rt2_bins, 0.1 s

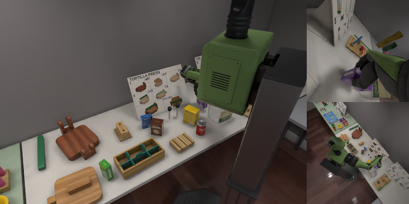R 337 -510 847, -21 12 -97, -58 -82 3, 27, tips 15 24 124, 25 66 125, 6 67 125, -10 42 56. Base. Camera -113 632 1668, 49 -64 -59, -81 -59 -3

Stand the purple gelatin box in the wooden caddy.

0 125 114 135 123 127 137 222 128 128 128 128 128 128 128 128 128 128 128 128 128 128 128
